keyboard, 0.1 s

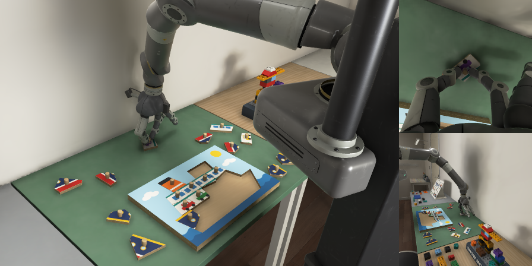R -111 748 1182, -5 100 3, 47 0 88, 16, tips 0 -21 175, 30 125 157, 0 18 178, -30 125 157. Base. Camera 782, 4 52 85, 100 -9 0

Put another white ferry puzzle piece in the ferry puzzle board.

> x7 thumb 0 1 0 middle 0 -1 0
